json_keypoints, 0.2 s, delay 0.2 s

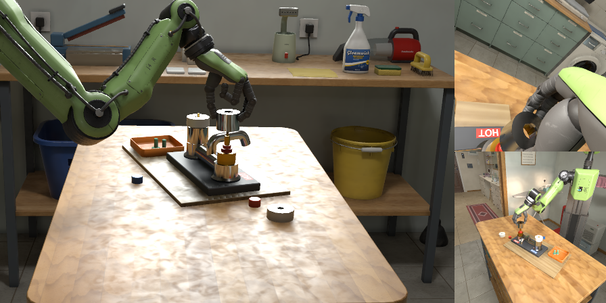R 543 -378 172, 0 0 -100, 63 -78 0, 41, tips 15 19 124, 24 75 125, 6 75 125, -10 43 56. Base. Camera -503 -1512 547, 65 70 -28, 74 -67 4
{"arm": {"points": [542.9, -377.9, 292.2, 523.8, -354.1, 172.1, 562.5, -401.9, 172.2], "thumb": [15.1, 18.7, 124.3], "index": [24.3, 75.1, 125.4], "middle": [6.1, 75.2, 125.1], "ring": [-10.1, 43.0, 56.2]}, "base": [0.0, 0.0, 0.000]}

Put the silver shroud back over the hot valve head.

{"arm": {"points": [541.9, -377.9, 247.2, 526.8, -360.1, 127.2, 556.9, -395.6, 127.2], "thumb": [16.9, 39.5, 119.9], "index": [22.9, 64.3, 123.3], "middle": [6.0, 64.6, 121.9], "ring": [-10.0, 42.2, 56.7]}, "base": [-0.1, 0.0, 0.000]}
